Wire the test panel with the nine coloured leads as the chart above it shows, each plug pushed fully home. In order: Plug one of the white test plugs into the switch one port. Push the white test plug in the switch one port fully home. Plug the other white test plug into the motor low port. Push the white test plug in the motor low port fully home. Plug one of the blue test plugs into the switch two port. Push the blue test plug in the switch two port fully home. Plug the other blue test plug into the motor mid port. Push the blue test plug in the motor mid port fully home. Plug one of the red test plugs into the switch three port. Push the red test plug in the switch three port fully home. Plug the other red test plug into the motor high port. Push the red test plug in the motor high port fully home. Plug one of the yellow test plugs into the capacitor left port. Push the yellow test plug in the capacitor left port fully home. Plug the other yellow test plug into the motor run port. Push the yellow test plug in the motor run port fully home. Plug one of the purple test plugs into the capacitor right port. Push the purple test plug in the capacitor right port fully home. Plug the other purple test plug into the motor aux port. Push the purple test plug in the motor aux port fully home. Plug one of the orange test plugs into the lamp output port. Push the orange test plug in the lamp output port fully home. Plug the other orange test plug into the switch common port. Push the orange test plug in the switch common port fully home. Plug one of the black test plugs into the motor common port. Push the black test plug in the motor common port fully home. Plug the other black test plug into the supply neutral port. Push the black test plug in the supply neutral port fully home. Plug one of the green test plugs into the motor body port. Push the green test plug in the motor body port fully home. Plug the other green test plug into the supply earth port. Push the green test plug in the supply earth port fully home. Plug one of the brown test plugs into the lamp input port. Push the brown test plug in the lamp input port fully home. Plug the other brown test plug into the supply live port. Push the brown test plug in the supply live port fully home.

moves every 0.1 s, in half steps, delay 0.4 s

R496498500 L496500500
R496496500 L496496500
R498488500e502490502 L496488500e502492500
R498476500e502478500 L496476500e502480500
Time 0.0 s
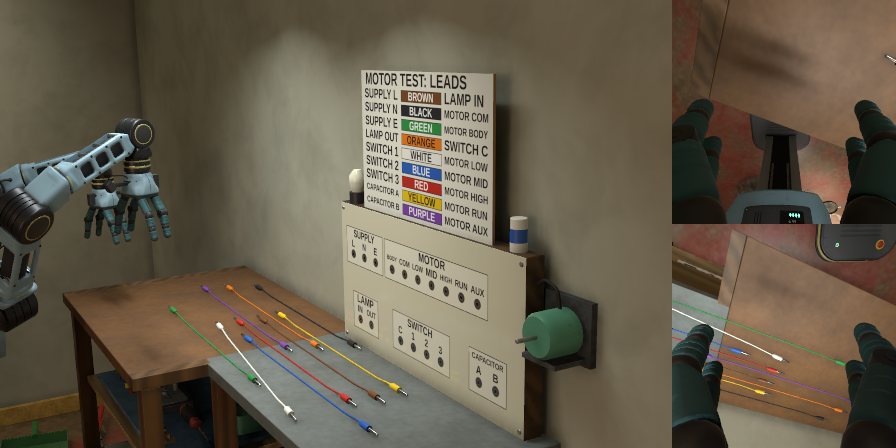C512 R389602736500600500423500564112t519434631i519566631m481566631r481434631e338583691 L341626838500600500577500436112t519566631i519434631m481434631r481566631e270594822

R496462500e502464500 L498464500e502464500
R496452500e502452500 L496452500e502454500
R496440500e502444504 L496440500e506450498
R498432500e502440508 L496434500e508450496
R496432500e502440508 L498434500e508452496
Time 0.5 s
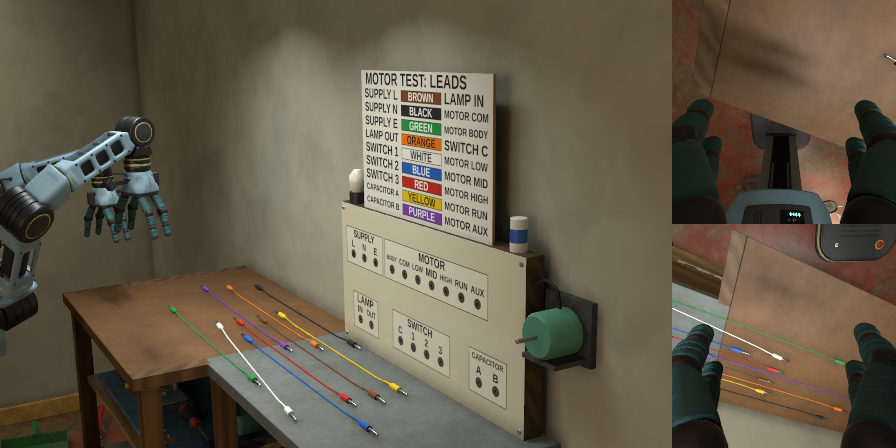C512 R389601736500600500423500564112t519434631i519566631m481566631r481434631e338582691 L341625838500600500577500436112t519566631i519434631m481434631r481566631e270593822

R496438500e502442504 L498438498e506450496
R496442500e502444502 L496442498e504448498
R496442500e502446502 L496444498e502448498
R496444500e502446500 L496446500e502448500
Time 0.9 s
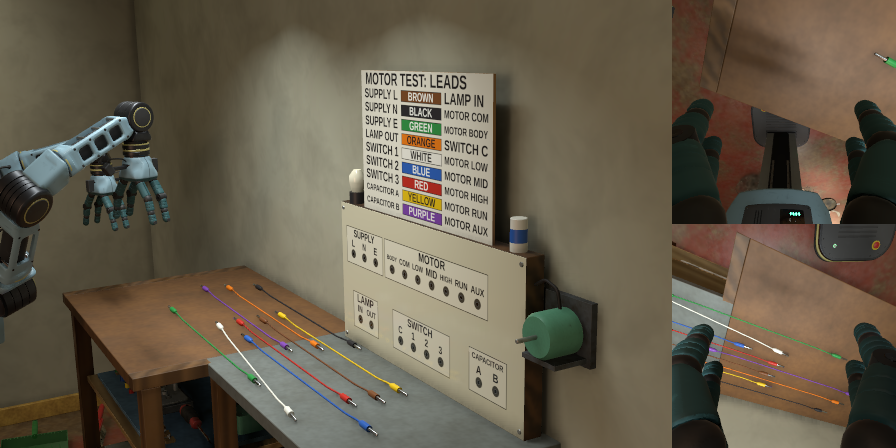C512 R389591736500600500424500564112t519434631i519566631m481566631r481434631e338573691 L341616839500600500577500436112t519566631i519434631m481434631r481566631e270585822

R498444500e502446500 L496446500e502448500
R498444500e502444502 L496444500e502448500
R498446500e500446500 L496446500e502446500
R496444500e500446500 L496444500e502448500
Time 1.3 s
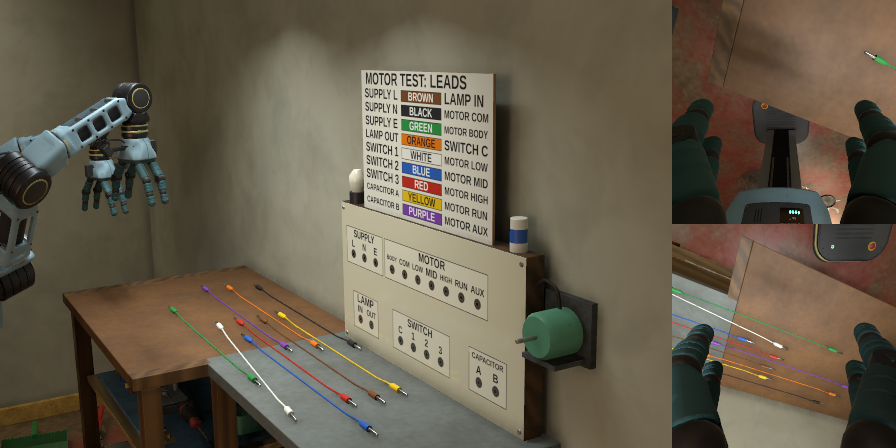C512 R389581736500600500423500564112t519434631i519566631m481566631r481434631e338564692 L341606838500600500577500436112t519566631i519434631m481434631r481566631e271576821

R496444500e500446500 L496444500e502448500
R496444500e502446500 L496444500e502448500
R496442500e502444502 L496444500e504448498
R496446500e502446500 L496446500e502446500
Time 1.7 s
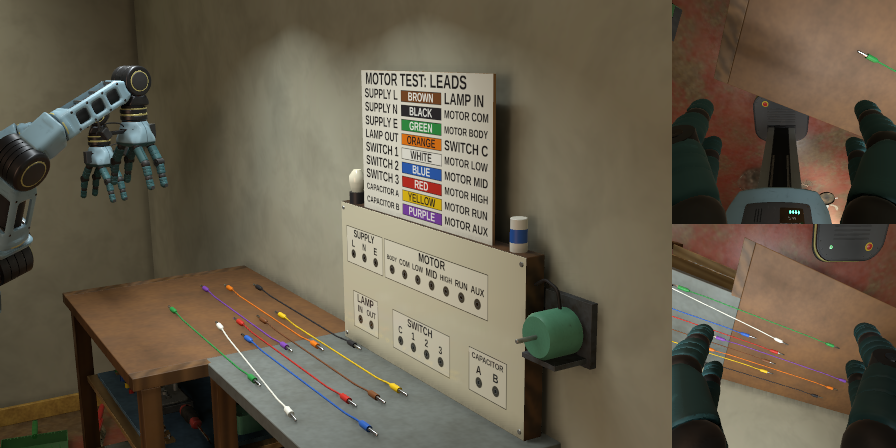C512 R389572736500600500423500564112t519434631i519566631m481566631r481434631e338555692 L341597838500600500577500436112t519566631i519434631m481434631r481566631e271567821

R496444500e502444500 L496444500e502448500
R496444498e502444500 L496446500e502446500
R496442498e502444500 L496444500e502446500
R496448500e500446498 L496448500e500444502
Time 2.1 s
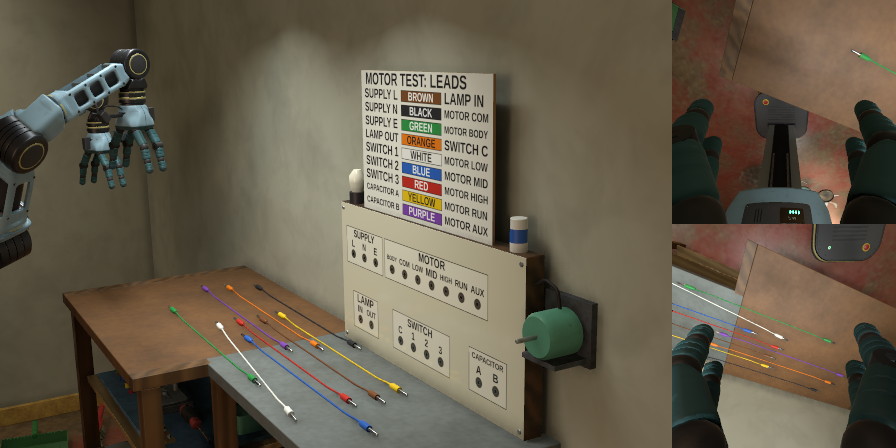C512 R389563736500600500423500564112t519434631i519566631m481566631r481434631e338545692 L341588838500600500577500436112t519566631i519434631m481434631r481566631e271558821

R496456500e500448494 L496456498e496442504
R496468500e500462496 L496468500e496456504
hold
L496492500
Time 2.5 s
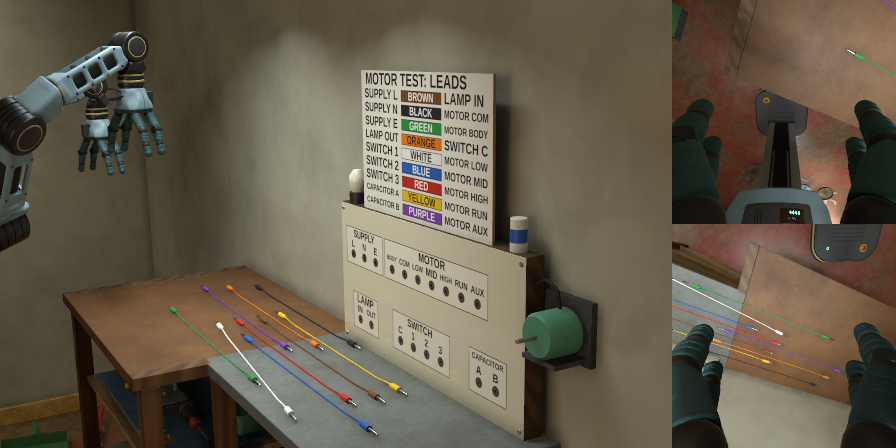C512 R389554736500600500423500564112t519434631i519566631m481566631r481434631e338536692 L341579839500600500577500436112t519566631i519434631m481434631r481566631e271549821

hold
hold
hold
hold
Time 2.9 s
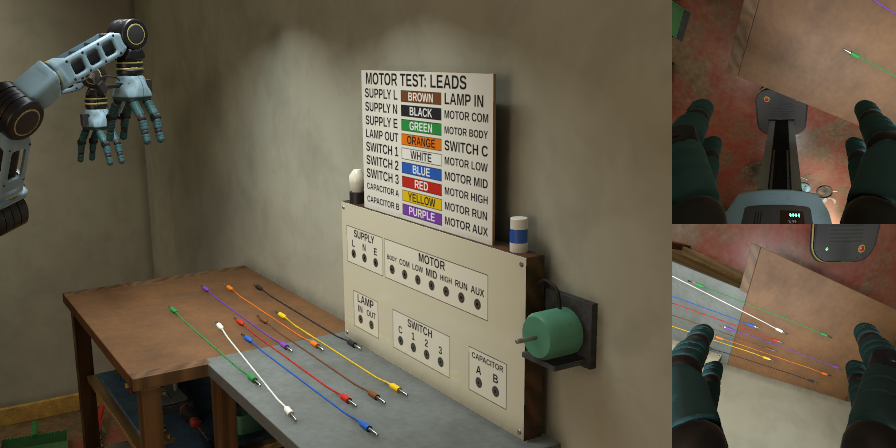C512 R389548736500600500423500564112t519434631i519566631m481566631r481434631e338529691 L341573838500600500577500436112t519566631i519434631m481434631r481566631e270541822

R498510504e512508493 Lt500489500i500511500m500511500r500489500
R500528508e525520483 Lt500488500i500512500m500512500r500488500
R503554516e540536472 Lt500489500i500511500m500511500r500489500
R505570520e540540470 Lt500489500i500511500m500511500r500489500
R503568520e531534478 Lt500489500i500511500m500511500r500489500
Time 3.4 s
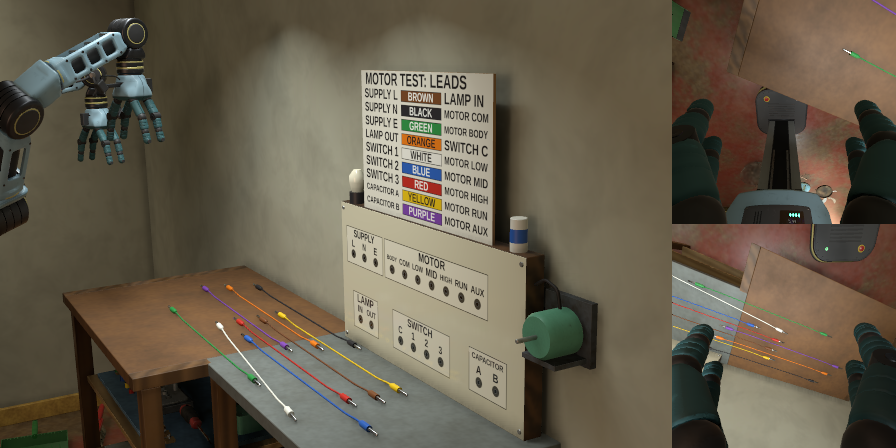C512 R389548736500600500423500564112t519434631i519566631m481566631r481434631e338529691 L341572838500600500577500436112t519566631i519434631m481434631r481566631e270540822

R501554518 Lt500489500i500511500m500511500r500489500
R497532512 Lt500489500i500511500m500511500r500489500
Lt500489500i500511500m500511500r500489500
Lt500489500i500511500m500511500r500489500
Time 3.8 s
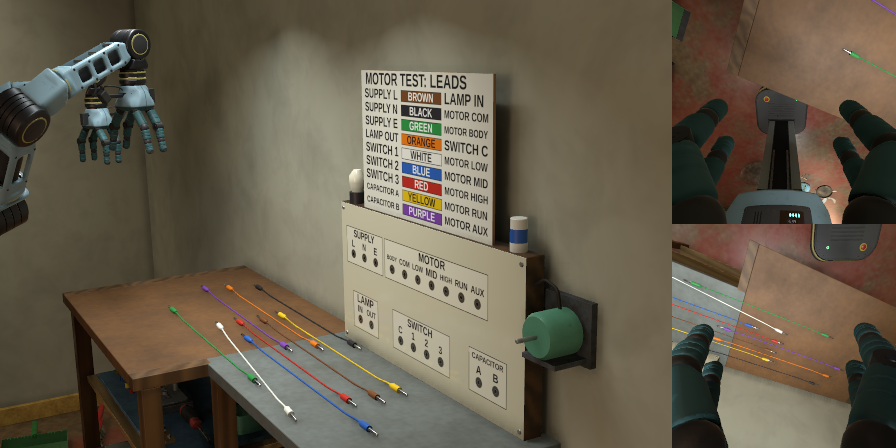C512 R390556738500600500424500564112t519434631i519566631m481566631r481434631e343534687 L341572838500600500577500436089t519552631i519447631m481447631r481553631e270540822

Lt500488500i500511500m500511500r500489500
Lt500488500i500512500m500512500r500488500
Lt500489500i500512500m500512500r500488500
Lt500494499i500511499m500511499r500489499
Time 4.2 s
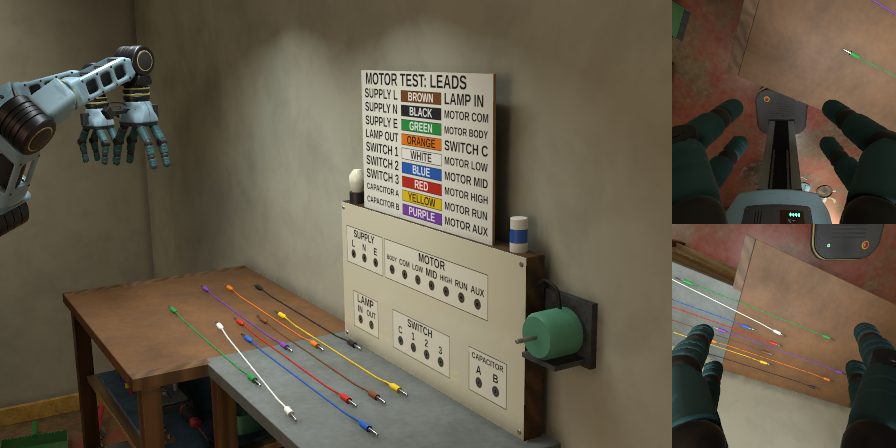C512 R390563740500600500423500564112t519434631i519566631m481566631r481434631e345536685 L341572838500600500577500436061t519537631i519460632m481460632r481540632e270541822

Lt500496499i500506499m500506499r500494499
R494496498 L492498500t500497499i500504499m500504499r500496499
Lt500499500r500498500
R494496500 L492498500t500497500i500506499m500506499r500494499
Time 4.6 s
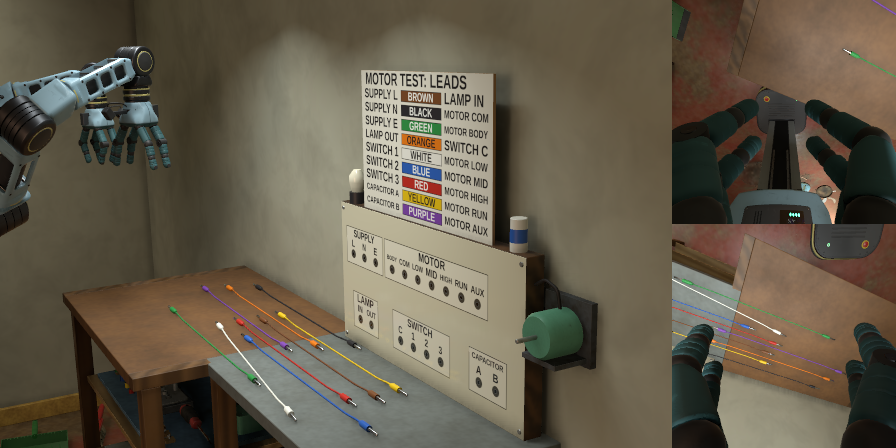C512 R390563740500600500423500564112t519434631i519566631m481566631r481434631e345536685 L341572838500600500577500436034t519523632i519473632m481473632r481527632e270541822

Lt500493498i500512496m500512496r500488496
Lt500501500i500500501m500500501r500500501
R496498500 Lt500503501i500497501m500497501r500503501
hold
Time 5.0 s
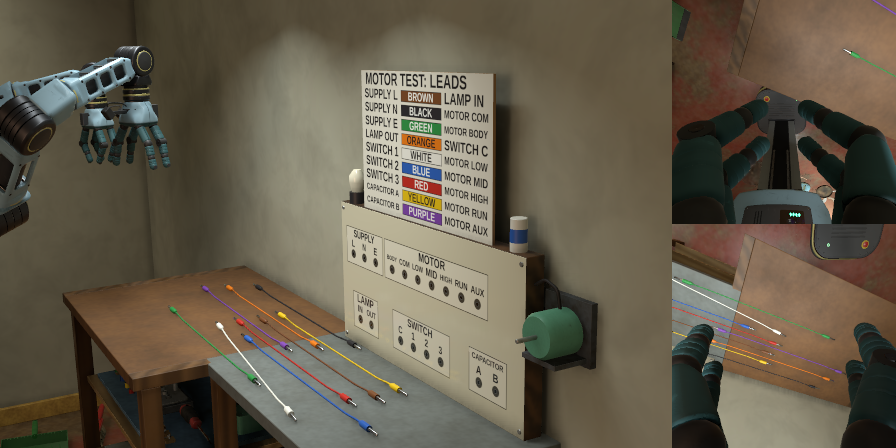C512 R390563740500600500423500564112t519434631i519566631m481566631r481434631e345536685 L341572838500600500577500436023t519519631i519480631m481480631r481520631e269540822

L496500498
L502510492492504496500
L515528483479510489500
L530550466457516480500
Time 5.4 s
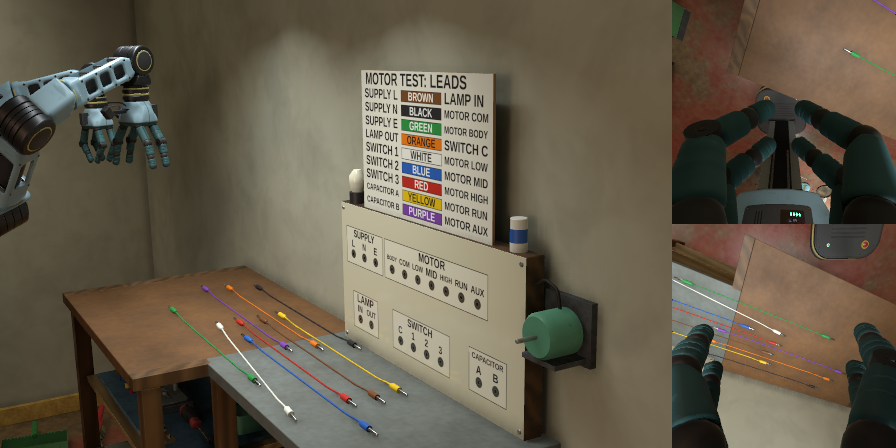C512 R390563740500600500423500564112t519434631i519566631m481566631r481434631e345536685 L341572838500600500577500436018t519518630i519484630m481484630r481516630e269540822

L547566446436518469500e489528561
L558566423414518455500e482540579
L567548405395510442500e471556597
L569516404377494433500e458574610
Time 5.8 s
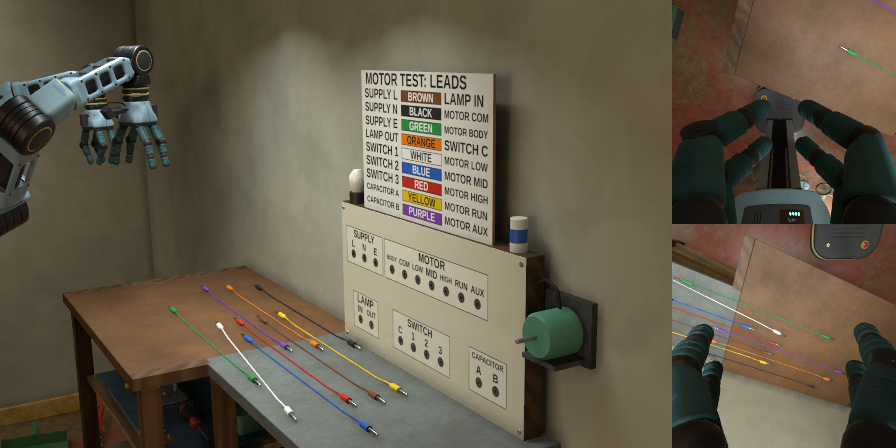C512 R390563740500600500423500564112t519434631i519566631m481566631r481434631e345536685 L342574837502600496575496434021t519519631i519482631m481482631r481518631e269540824

L566476427366472431500e444592619
L560444473357446436500e425612620
L546432539356420452500e410626615
L527450604363402475500e390638602
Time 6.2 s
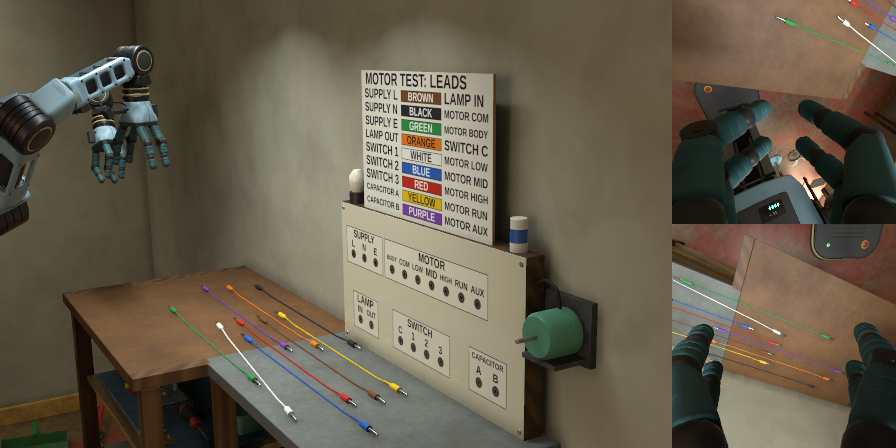C512 R390563740500600500423500564112t519434631i519566631m481566631r481434631e345536685 L352585825520587454563453438022t519519631i519481631m481481631r481519631e266546835

L498496650372394505500e375640583
L467560666386396534500e367636561
L436622647407410561500e362618537
Re502498502 L408666601428430580500e369598519
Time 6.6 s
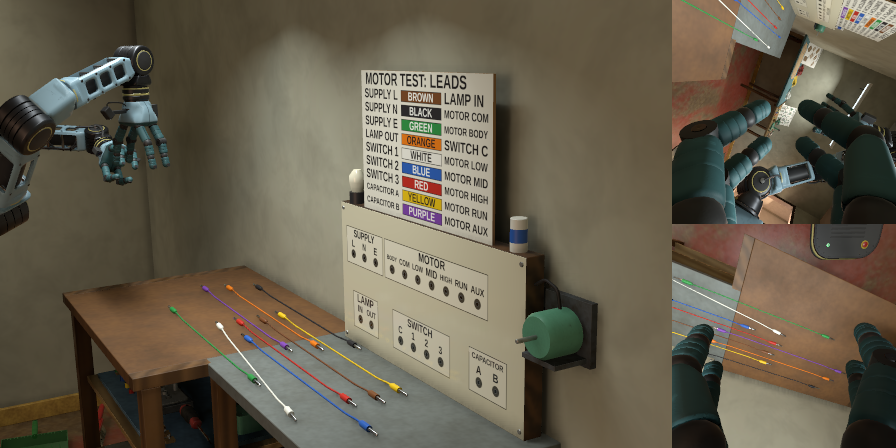C512 R390563740500600500423500564112t519434631i519566631m481566631r481434631e345536685 L364577816557520420542409507022t519519631i519481631m481481631r481519631e256562854

L385686548447452589500e378576503
L366688497461472594500e386556494
L354672460471490593500e398534489
L351648438477504585500e413520485
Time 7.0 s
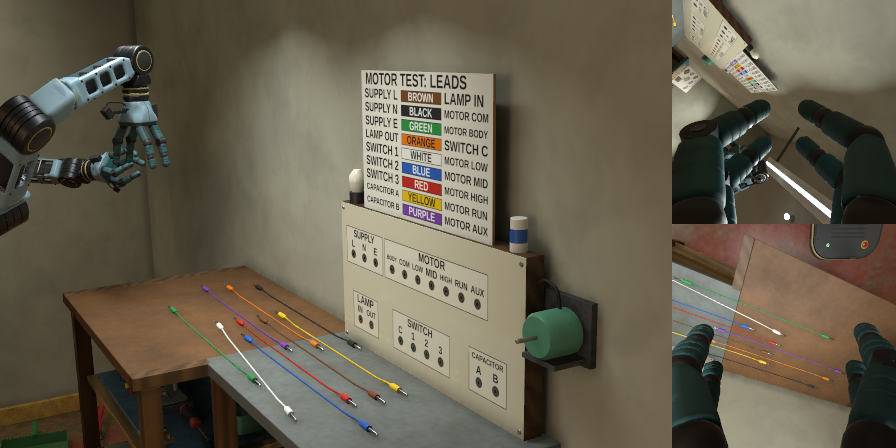C512 R390563740500600500423500564112t519434631i519566631m481566631r481434631e345536685 L363581842593488466522444579022t519519631i519481631m481481631r481519631e235583866

L360618430482512573500e429514484
L377588433487516559500e447510485
L407560447490516546500e462504490
L440536465494512530500e482506493
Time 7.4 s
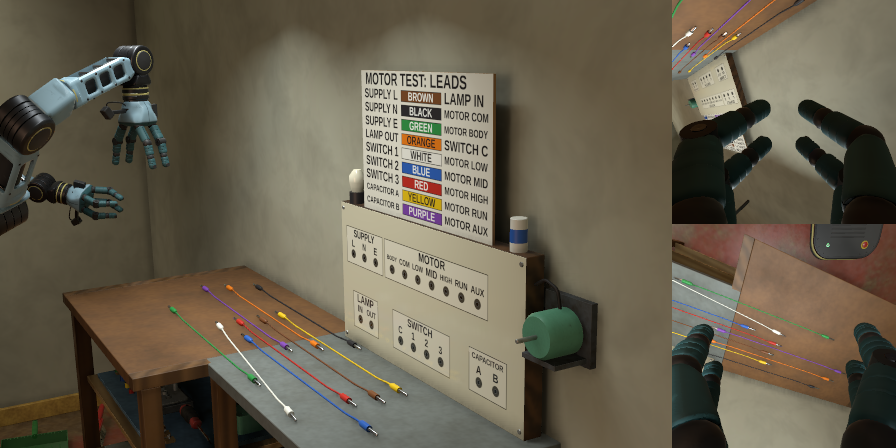C512 R390563740500600500423500564112t519434631i519566631m481566631r481434631e345536685 L343612847594530486521478595022t519519631i519481631m481481631r481519631e215594865

L469518480e492502498
hold
hold
hold
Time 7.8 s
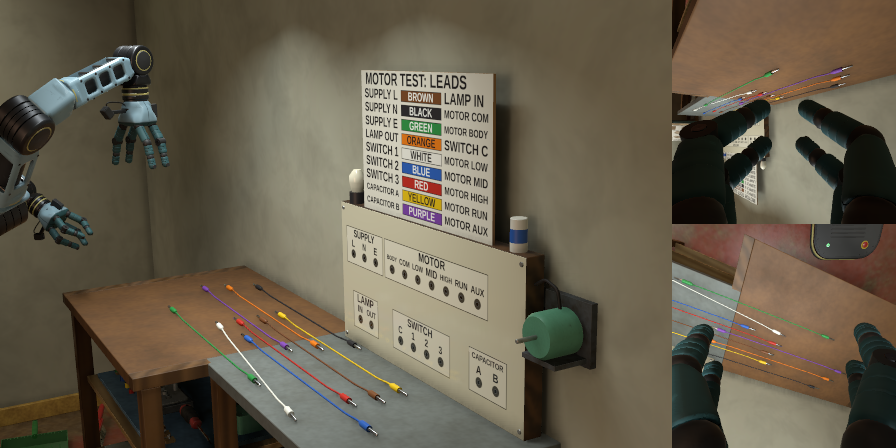C512 R390563740500600500423500564112t519434631i519566631m481566631r481434631e345536685 L322629837577559477531496595022t519519631i519481631m481481631r481519631e204596863

hold
hold
hold
hold
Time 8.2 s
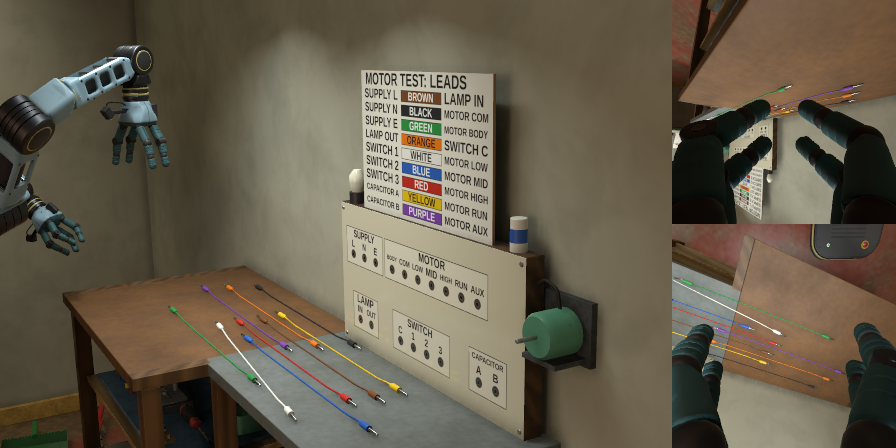C512 R390563740500600500423500564112t519434631i519566631m481566631r481434631e345536685 L318631834572564474534500594022t519519631i519481631m481481631r481519631e203596862

L500498498
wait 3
E496498
E479490
E456480
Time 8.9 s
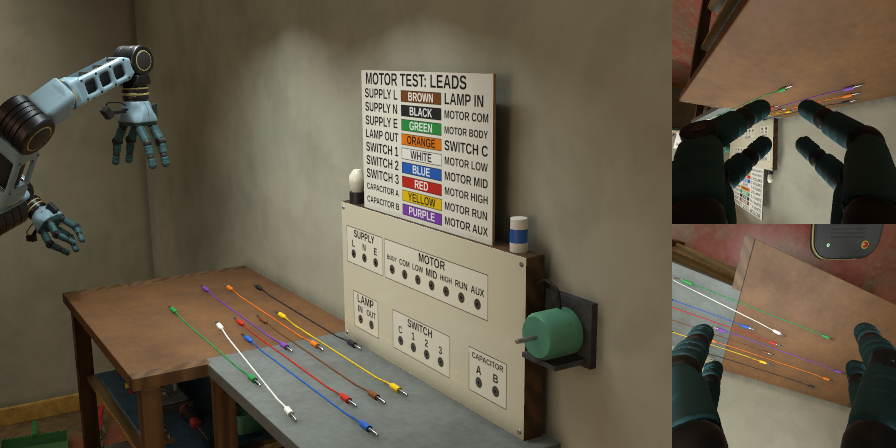C512 R390563740500600500423500564112t519434631i519566631m481566631r481434631e345536685 L319631834572564474535500594022t519519631i519481631m481481631r481519631e204596862

E443475
E451478
hold
hold
hold
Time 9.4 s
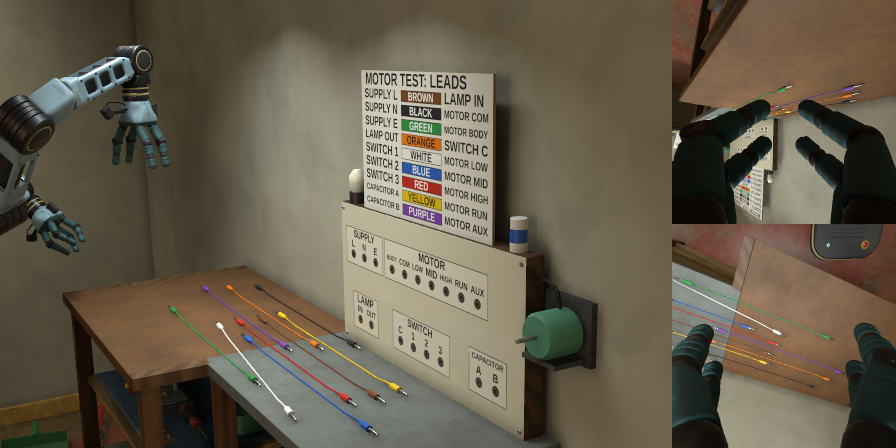C512 R390563740500600500423500564112t519434631i519566631m481566631r481434631e345536685 L319631834572564474535500594022t519519631i519481631m481481631r481519631e204596862

hold
hold
hold
hold
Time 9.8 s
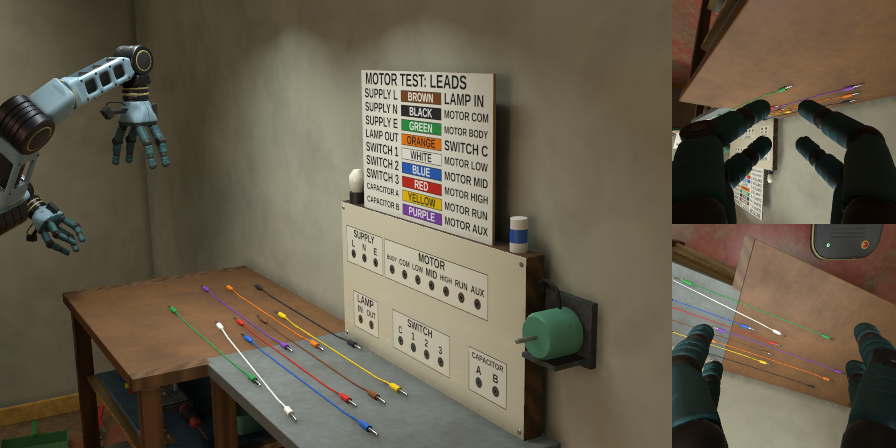C512 R390563740500600500423500564112t519434631i519566631m481566631r481434631e345536685 L319631834572564474535500594022t519519631i519481631m481481631r481519631e204596862

B500499500
B500495498
B499489496
B498483495
B498477494
B498472492
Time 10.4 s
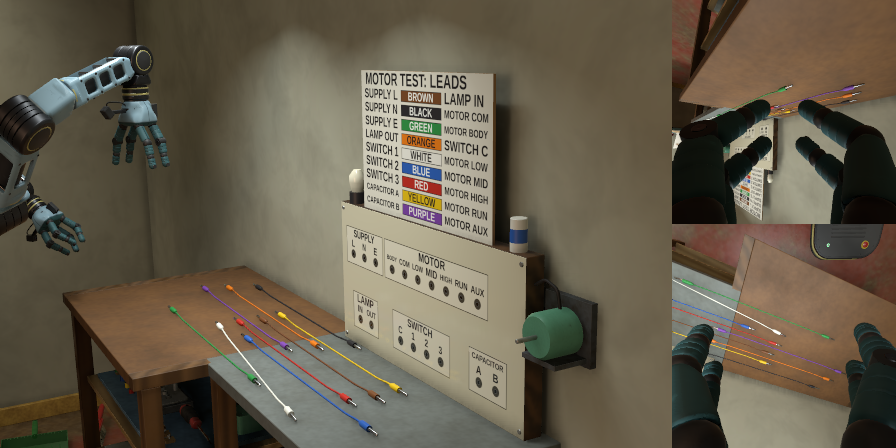C512 R390563740500600500423500564112t519434631i519566631m481566631r481434631e345536685 L319631834572564474535500594022t519519631i519481631m481481631r481519631e204596862

B497467490
B496463488
B496458487
B496454486
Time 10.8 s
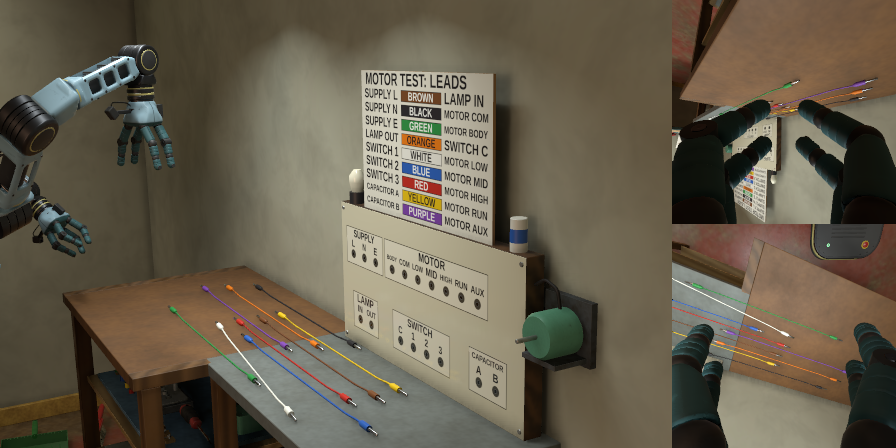C512 R395562732500600500425500566112t519434631i519566631m481566631r481434631e349536679 L326631827572564472536500593022t519519631i519481631m481481631r481519631e210596858

B495450484
B494446483
B494443483
B495440482
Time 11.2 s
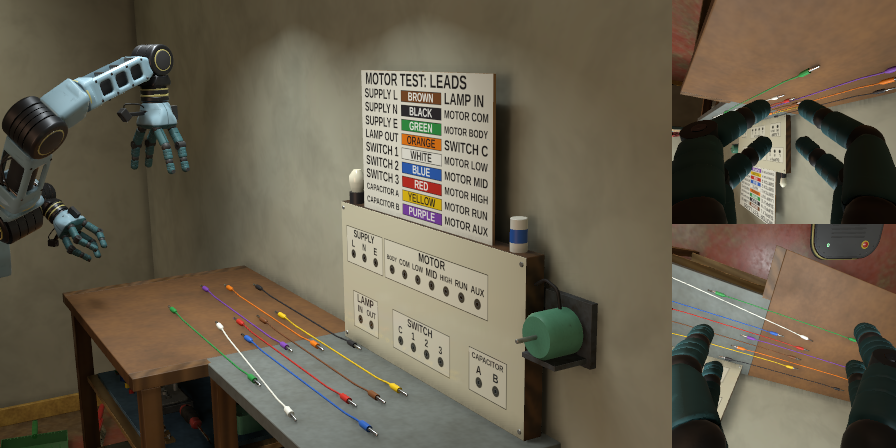C512 R407562715500600500427500568112t519434631i519566631m481566631r481434631e358536664 L341631813570564470540500592022t519519631i519481631m481481631r481519631e225596848

B494437480
L500500500 B493435480
B493434480
B494433479
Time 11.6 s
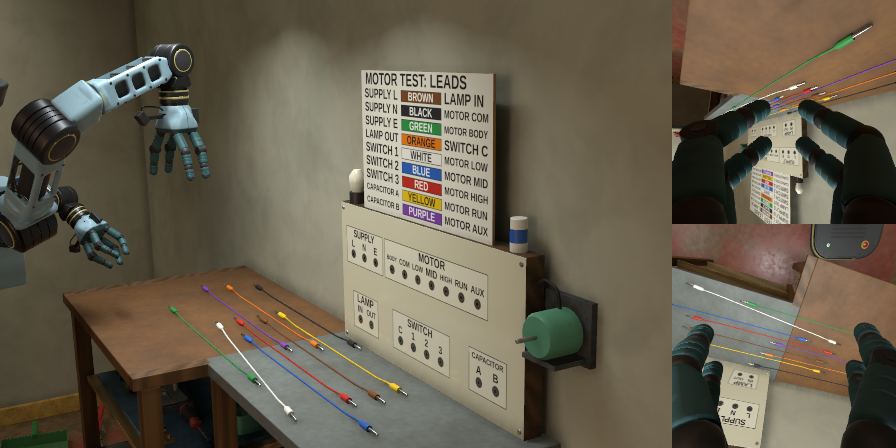C512 R422563690500600500431500572112t519434631i519566631m481566631r481434631e370536642 L361631791569564466544500590022t519519631i519481631m481481631r481519631e247596833

B494432479
B493431479
B493432479
B493433479
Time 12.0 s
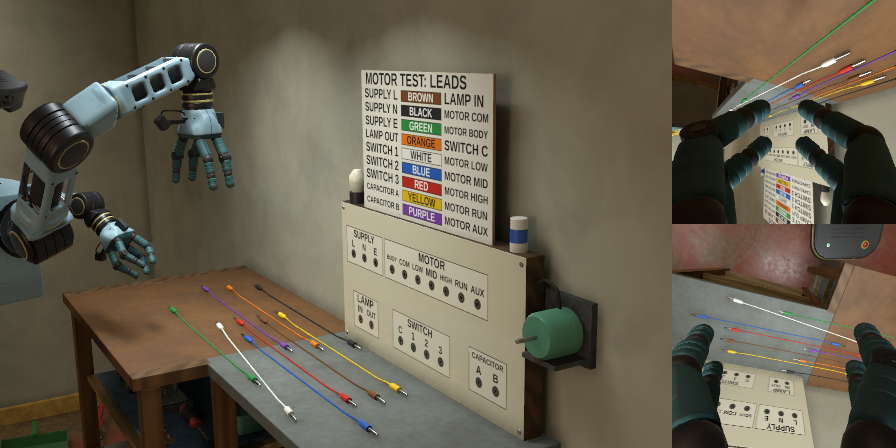C512 R438563659500600500435500576112t519434631i519566631m481566631r481434631e383536615 L383631763566564462550500587022t519519631i519481631m481481631r481519631e271596813

B493434480
B493435480
B494437480
B494439481
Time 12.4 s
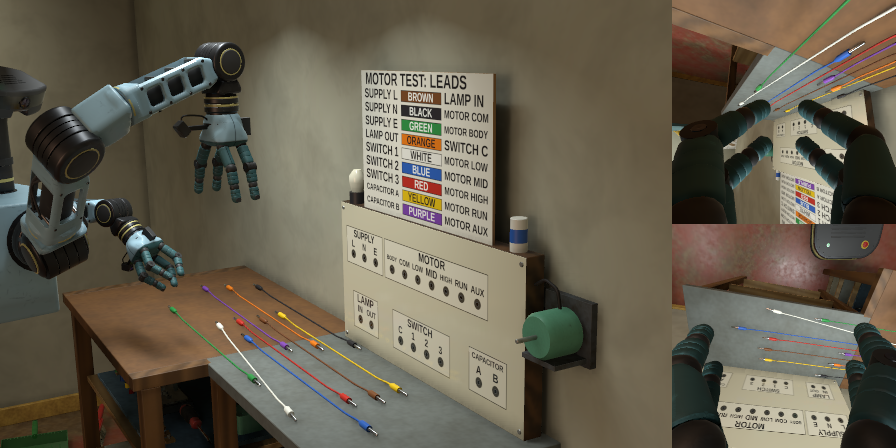C512 R453563625500600500440500580112t519434631i519566631m481566631r481434631e395536586 L405631734564564458555500583022t519519631i519481631m481481631r481519631e296596790

B494442483
B495446484
B495450484
B496453485
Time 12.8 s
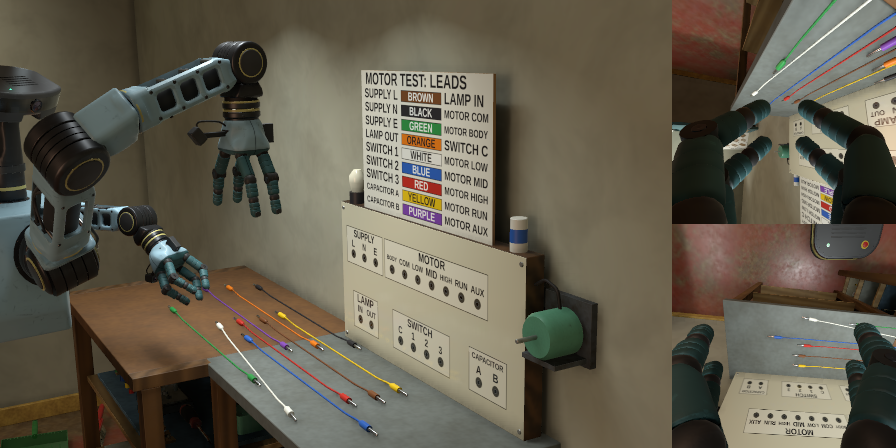C512 R464563593500600500445500584112t519434631i519566631m481566631r481434631e405536557 L423631704561564454560500580022t519519631i519481631m481481631r481519631e319596767

B496457487
B497462489
B497467490
B497472491
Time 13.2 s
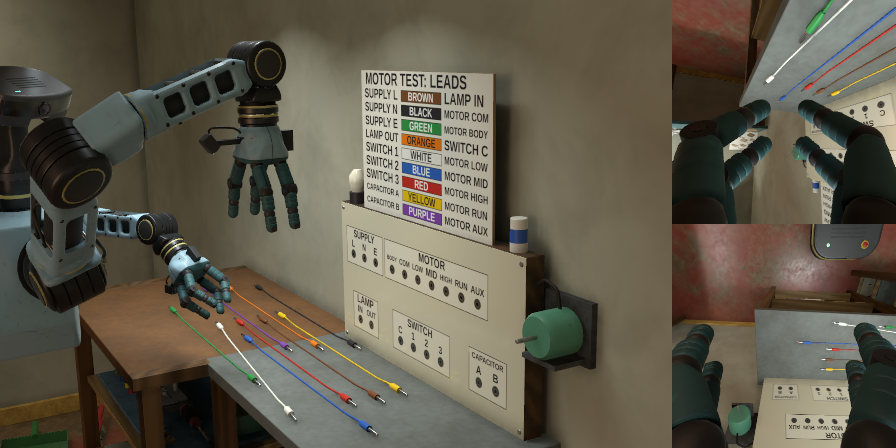C512 R473563566500600500450500586112t519434631i519566631m481566631r481434631e411536532 L437631679559564451564500577022t519519631i519481631m481481631r481519631e336596747

B498478493
B499483495
B499488496
B499494498
